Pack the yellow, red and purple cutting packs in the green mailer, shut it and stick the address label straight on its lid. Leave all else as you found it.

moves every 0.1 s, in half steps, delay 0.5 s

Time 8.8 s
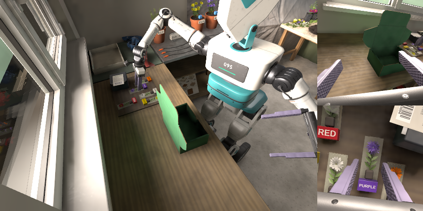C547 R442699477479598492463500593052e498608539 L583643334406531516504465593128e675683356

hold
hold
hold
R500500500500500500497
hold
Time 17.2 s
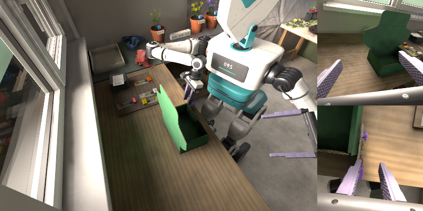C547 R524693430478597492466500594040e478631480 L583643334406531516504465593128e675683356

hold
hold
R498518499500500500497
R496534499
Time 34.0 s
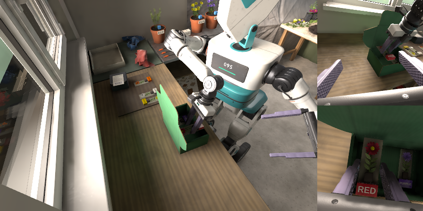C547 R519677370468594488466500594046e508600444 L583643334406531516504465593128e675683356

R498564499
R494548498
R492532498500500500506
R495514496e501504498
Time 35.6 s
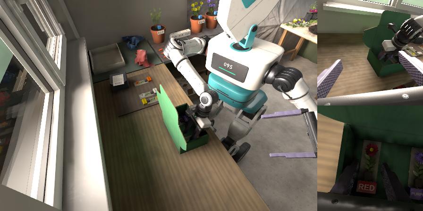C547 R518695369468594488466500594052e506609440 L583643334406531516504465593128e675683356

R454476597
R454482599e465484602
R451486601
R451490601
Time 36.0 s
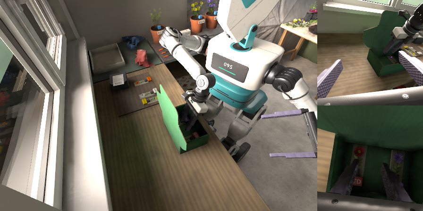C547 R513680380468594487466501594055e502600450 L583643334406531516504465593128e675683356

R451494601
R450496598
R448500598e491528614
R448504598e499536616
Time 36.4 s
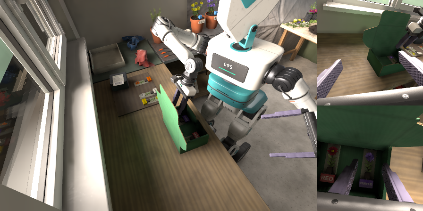C547 R503675401468594487465501594055e492595472 L583643334406531516504465593128e675683356

R448508596e504548613
R447516593e510558607
R447530577502500501500
R452542559
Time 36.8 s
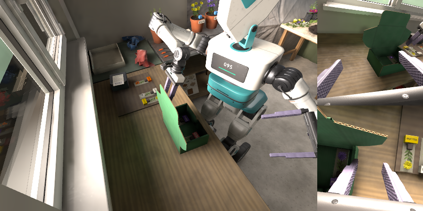C547 R492673423468594487465501594055e487599498 L583643334406531516504465593128e675683356

R464544532
R479538509
R492522500
R498506499
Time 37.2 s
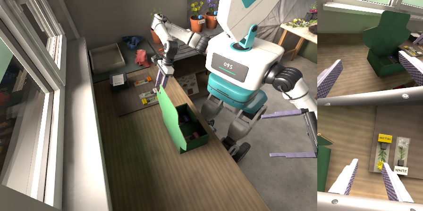C547 R480676444468594487465501594055e488609524 L583643334406531516504465593128e675683356

hold
hold
R495516496
R487534494
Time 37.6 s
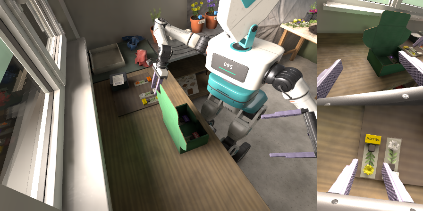C547 R474685449468594488465500594055e489619533 L583643334406531516504465593128e675683356

R483546495
R483548495
R485542494
R487534494
R490528497
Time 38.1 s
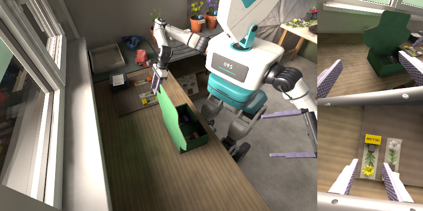C547 R473686449468594488465500594055e489619532 L583643334406531516504465593128e675683356

R492524498
hold
R500504500
R500500500
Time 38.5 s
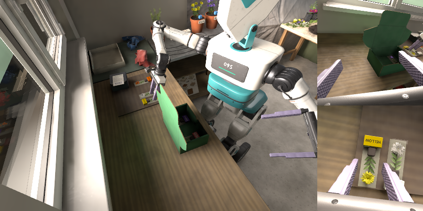C547 R469696448468594488466500594055e487622530 L583643334406531516504465593128e675683356

R500500500500500500497
hold
hold
hold
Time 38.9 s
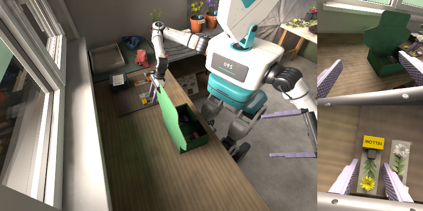C547 R468701447468594488466500594055e486623529 L582643334406531516504465593128e675683356

hold
R500500500500500500497
hold
R500500500500500500497
hold
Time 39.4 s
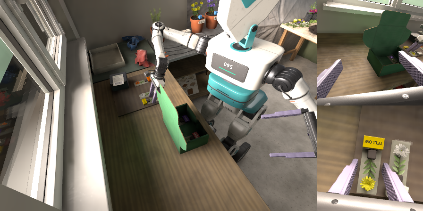C547 R468701447468594488466500594055e486624529 L583643334406531516504465593128e675683356

R500500500500500500497
hold
R500500500500500500497
R500500500500500500497
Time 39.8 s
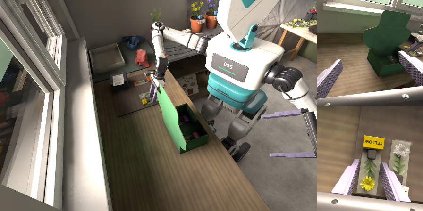C547 R468701447468594488466500594049e486624529 L583643334406531516504465593128e675683356

hold
R500500500500500500497
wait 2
R500478500
R502456499
R524444490502500499500
R545440481504500499500
R564446470506500500500
R579456462507500498500
R582464452
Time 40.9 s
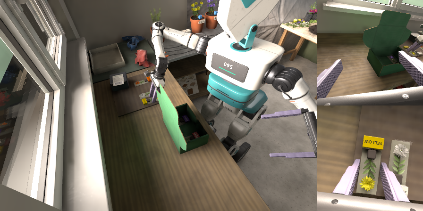C547 R468699447468594488465500594046e486623529 L582643334406531516504465593128e675683356

R581470448504500499500e498442410
R581474442e505444402
R576476436e511452401
R571480431e517460401
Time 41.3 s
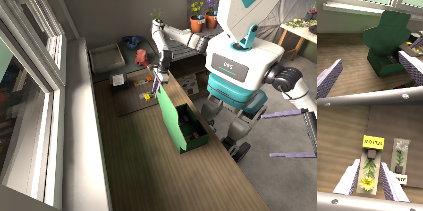C547 R477687443468594490465498594046e485616523 L583643334406531516504465593128e675683356

R565484423e524466401
R559488417
R550490412496500499500
R537496406
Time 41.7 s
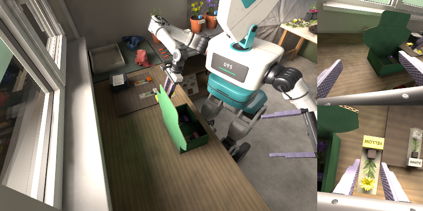C547 R495680432468595494466494594046e485604503 L582643334406531516504465593128e675683356

R525502403494498500500
R509506407494498500500
R496508418494500500500
R489508437494500500500
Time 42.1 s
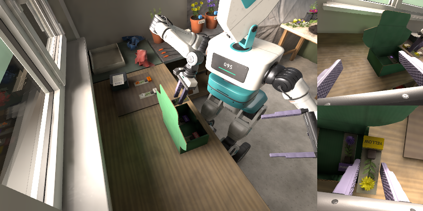C547 R510676415468595494466494594046e490596480 L583643334406531516504465593128e675683356

R489508457
R491504479496498501500
hold
hold
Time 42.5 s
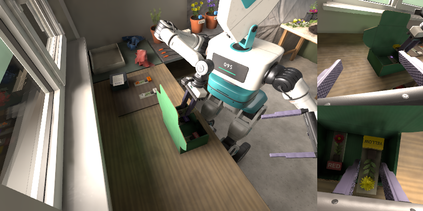C547 R516676394469595491465497594046e496597462 L583643334406531516504465593128e675683356

hold
R500522500
R498546499
R498566499
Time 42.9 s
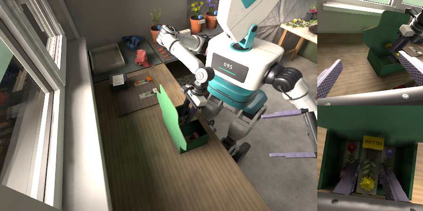C547 R514678384468594489465500594046e498600456 L583643334406531516504465593128e675683356

R498576499e497526481
R498574499499502502500
R498562499
R494546498500500500500
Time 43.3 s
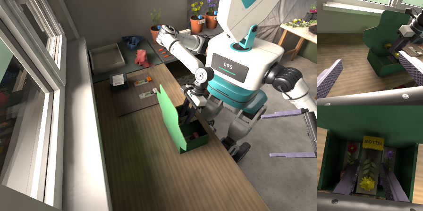C547 R514679384468594488465500594046e498600456 L583643334406531516504465593128e675683356

R492530498500500500506
R494516498
hold
hold
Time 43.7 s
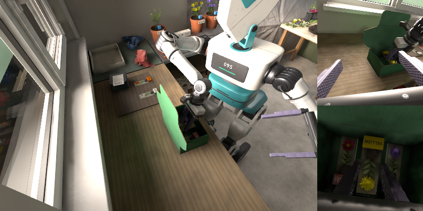C547 R513695384468594488466500594046e497606451 L583643334406531516504465593128e675683356

hold
hold
hold
hold
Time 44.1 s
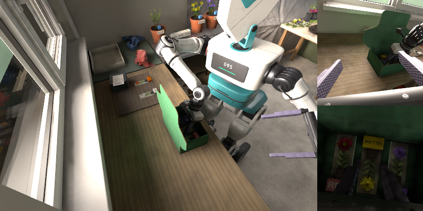C547 R512703384467594488466500594046e496610450 L582643334406531516504465593128e675683356

R500478500 L483494501493508496460
R500454500 L464484502486518490460
R500432500500498500500 L447476504482526484460
R500426500 L439476504478530483500
R500452500 L460486501484518489460e495426459
L488496499494504498460e478498483
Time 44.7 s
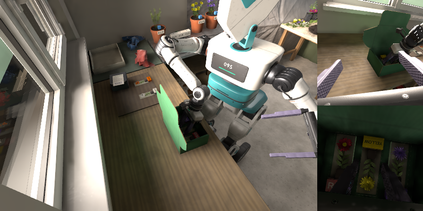C547 R512702384467594488466500594052e496610450 L582643334407532516505465594128e675683356

R502500501 L499500498499500502460e469534491
L500500500499500502460e463536492
R500500500 L500498500500500500460e459536491
L500500500500500500480e457534490
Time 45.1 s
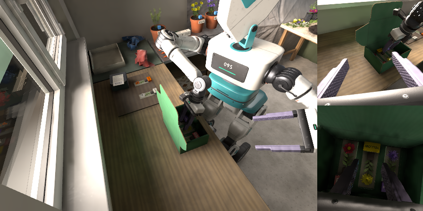C547 R512688384467594488465500594052e497604453 L571638335416545528520477595089e675662343

Le455532491
Le450530492
R499492502500494500497 L491498502499502498500e452514487
R498468508501482498500 L470492502490514491500e465468469
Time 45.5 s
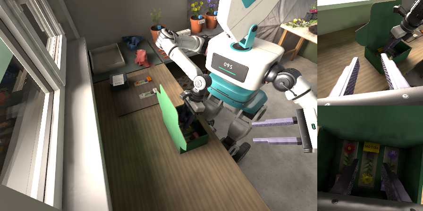C547 R512687384467594488465500594052e497603454 L570638334416545528521479595048e669665340

R497442512501470498500 L451484503483524487500e471428456
R496432515500466500497 L446482501479526486500e464416457
R496436522500464500500 L446486499479526488500e448428465
R493438525502464501497 L444488499479524488500e423440470
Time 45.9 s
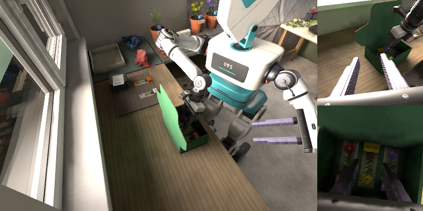C547 R512687384467594488465500594052e497603454 L570638334416545529521479595048e659672338

R488432530502460501500 L436488499477528485500e397440475
R483426539500454500497 L426488498474534482500e378432484
R476422549500450500500 L419490500470536479500e369424499
R472426555502450501497e490504551 L416496502469536479500e378420514
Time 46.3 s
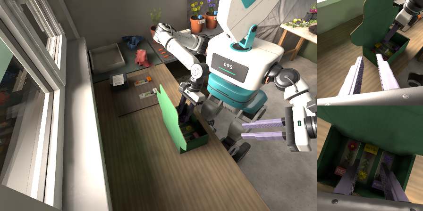C547 R511675387471594481445500583046e494600462 L560635335427558536536488593030e650660329

R465432557502450501500e483518584 L416502502470538479500e397408525
R459440559499448498497e484528587 L418510498470538481500e413398538
R451448563501448498500e487534577 L418518498468536481500e413404552
R443458563502448501496e490532564 L419526498470536481500e403416571
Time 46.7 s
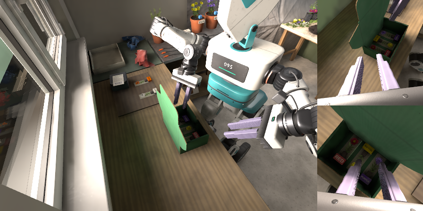C547 R508659395479594472420500561040e490597478 L545633335445573540557498582030e628645324

R435474561502448501500 L430540497472536482500e405438579
R429492559502448501500 L444552499471534484500e417468572
R434514550499450502500 L462554502479526488500
R447536533499454502500 L481550503487514494500
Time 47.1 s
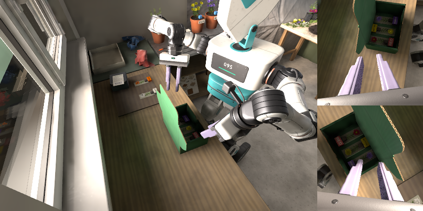C547 R500644408491594466403500526034e485601497 L527634335470589534578503562030e604625330

R465546515501466502500 L491536502
R484544500502482501500 L496516499500500500500
R495530495
R501514496499498502500
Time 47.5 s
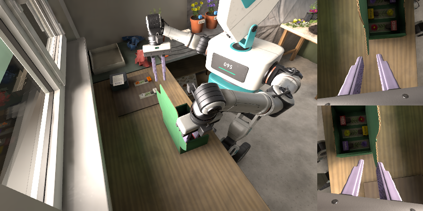C547 R486640421505594466401500487030e483609510 L513643335491598519592501539030e583611346

hold
hold
hold
R501514496 L499516504
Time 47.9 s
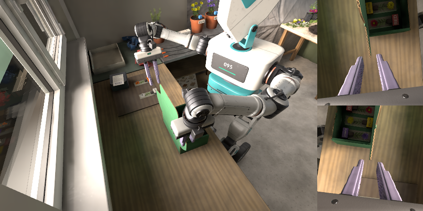C547 R479649424512594468406500466030e482616513 L512649335494598516594500535030e581614347

R503530490 L498532506
R504542487 L498546508
R507548483501500498500 L495550509499502502500e522522475
R507550483 L497552510
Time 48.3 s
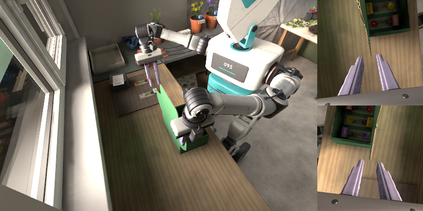C547 R479650423511594467406499465030e481617513 L512649335494598516594500535030e580614347

R504548485 L498550508500500500500
R504538487 L496540505
R505526491 L499528504
R503514497 L499514502
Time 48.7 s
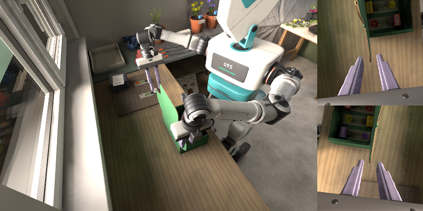C547 R480657421511594468406499465030e481619513 L511657337494598516594500535030e582618344

hold
L499500502
R500498500500500500470 L499500502500500500470
L500500500
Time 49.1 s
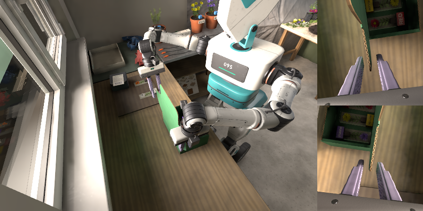C547 R481666418512594468406500465030e480622512 L510667338493599516594501535030e585623340

hold
hold
hold
hold
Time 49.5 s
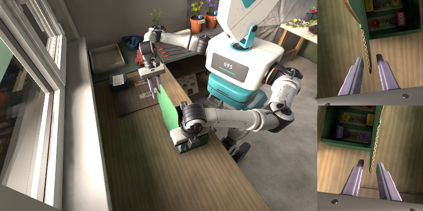C547 R481668418512594468406500465030e480623512 L510668339493599516594501535030e586624340

hold
hold
R506500502500512500500 L506500502500488500500
R512500503500524500500 L511500505500476500500
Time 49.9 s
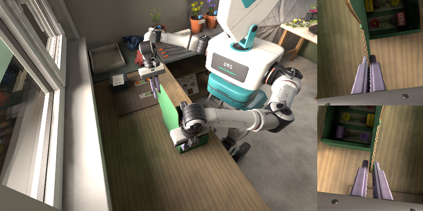C547 R481667418512594468406500465003e480623512 L510668338493599516594501535002e586624340

R518500503500534500500e506488514 L516500509500466500500
R522500504500540500500 L520500512500460500500
R527500501500548500500 L520500516500454500500
R530500498500554500500 L522500519502448499500
R531500494501556498500 L521500522502442499500
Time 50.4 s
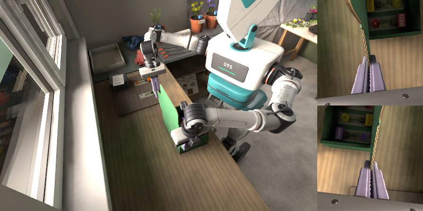C547 R482667418509594467404499471003e480623512 L511668339492599515591501541002e587624339

R531500492501560498500 L519500528501440498500
R532502488499562502500 L516500532499438502500
R533504484498562506500e502456440 L516502533500438506500
R534506483495562509500e507448429 L516506533499440510500
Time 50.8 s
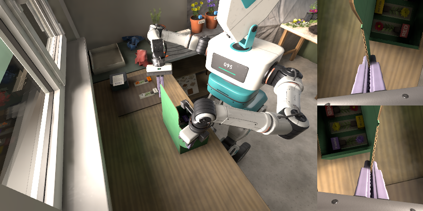C547 R487667418497594465400499504003e481621515 L515668341487598512574501568002e594625334

R535508481492560512500 L513508535500440515500
R533512480489556516500 L511512534501444519500
R530516481487552517500 L509514534500448523500
R526516482484546518500 L508516531501454525500
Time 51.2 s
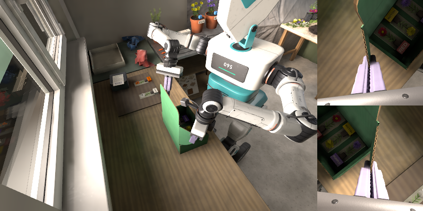C547 R494668417481593469413499549003e481615509 L520668347481598505535502594002e601626330

R521518483484538518500 L505518526501460527500
R518518486486530519500 L505518520501470525500
R515518492486522519500e535486427 L504518514499480525500
R509516496490510520500e531490442 L506518508496490522500
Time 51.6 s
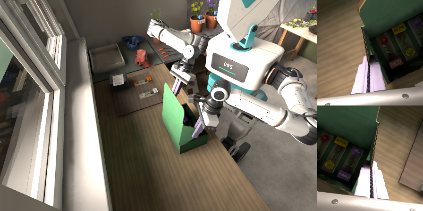C547 R501670413459588475443497582003e483605492 L523670355469595493491504599002e608626328

R506514500493502517500e525496455 L507516504495498519500
R506512502496500513500 L505514504496500515500
R504510501497500512500 L503512503497500512518
R502506501
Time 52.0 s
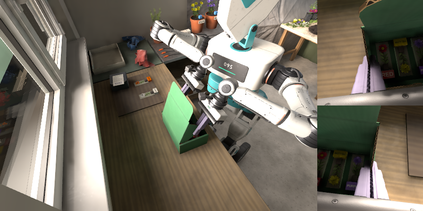C547 R506674410440577479468501595003e490599471 L524674360454587482464500593002e612628326

hold
hold
hold
hold
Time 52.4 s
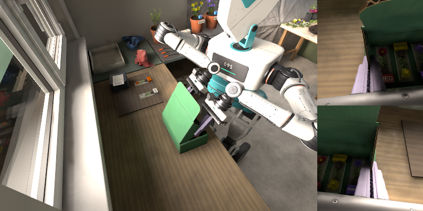C547 R507676410430567476470503595003e496598461 L525677361442579478461498592002e618632325

hold
L521500508
L543498516500502500540
L557488526498512493500e535484495
L561474534496522484500e527470499
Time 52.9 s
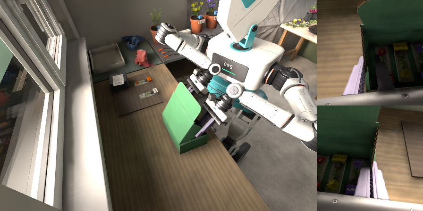C547 R507677410429566475470503595003e497598459 L525677361441578477461498592020e619633325

L549456539496532478500e513458504
L532438540497540474500
L518426540497544472500
L510420540497548472500
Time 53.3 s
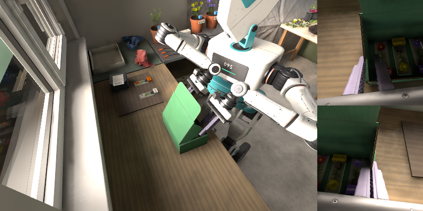C547 R507677410429566475470503595003e497598459 L531677364441578478463498593020e621633324

L501418540499548475500
L496416538500548479500
L486414534501548482500
L477414529501550482500
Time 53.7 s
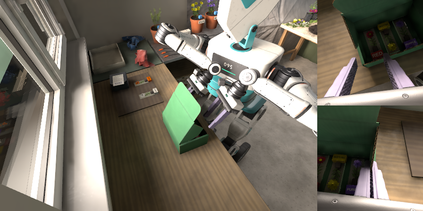C547 R507677410429566475470503595003e497598459 L541666372451586490488505599060e625625325

L468418526500550485500e436448542
L456422523499550487500e450432552
L440432514500550492500e451428563
L424446506500552494500e444438574
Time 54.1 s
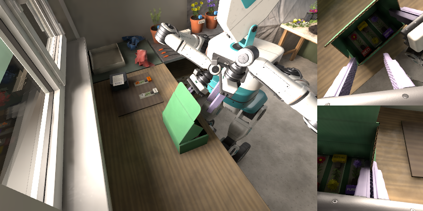C547 R507677410429566476470503595003e497598459 L541647381466594504526505596060e615615329

L413470492499552498500e431462574
L409496483498550501500e429484569
L421528478497546503500e440504552
L439548479495538505500
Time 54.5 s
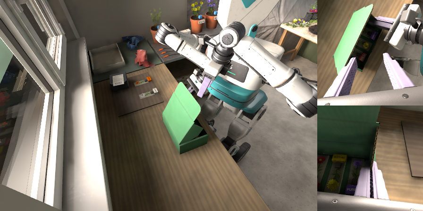C547 R507677410429566476470503595003e497598459 L533629386481597515561499579060e601603338

L465552484497522503500
L488544492499510502500
L506530500
L519520507
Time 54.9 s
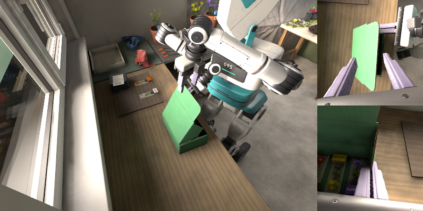C547 R507677410429566476470503595003e497598459 L515624385491598520587497549060e586594355

L526518509499498502500
L526522509499498504500
L528536510496500505500
L528550510496500505500
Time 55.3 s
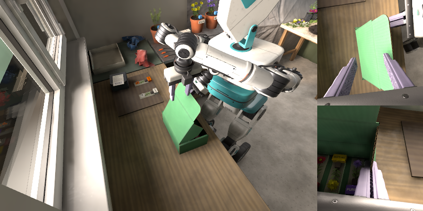C547 R507677410429566476470503595003e497598459 L508634382493598520594499535060e580599357

L519556507498500506500
L508552502498500508500
L500544500
L494536498496500505500
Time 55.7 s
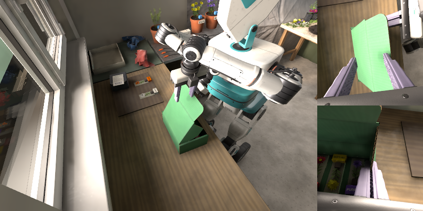C547 R507677410429566475470503595003e497598459 L514639385490598519593502536060e586600350

L492528498
R502500499500500500514 L492520498499500504500
hold
L494506498
